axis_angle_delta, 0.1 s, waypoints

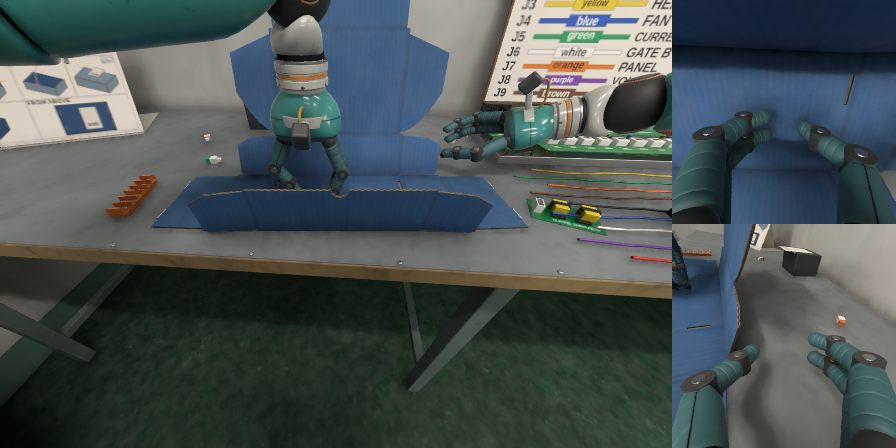R 634 -231 844, 41 82 -39, 91 -36 19, 53, tips 0 -36 146, 12 34 147, -12 34 147. L 499 40 818, 1 1 -100, 2 100 1, 27, tips 0 23 144, 12 -21 144, -12 -21 145. Base. Head 0 42. Camera 190 0 1023, 74 0 -67, 0 -100 0

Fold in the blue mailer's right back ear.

right position: 0.0 2.5 -0.4; gripper: 5.4; thumb: 0.0 0.0 0.0; index: 0.0 0.0 0.0; middle: 0.0 0.0 0.0
left position: -0.1 0.0 -1.1; rotation: -0.39 0.81 0.45 0.6; gripper: 3.4; thumb: 0.0 0.2 0.1; index: 0.0 -0.3 0.1; middle: 0.0 -0.3 0.1
base: 0.0 0.0 0.0
head: 0.9 0.0
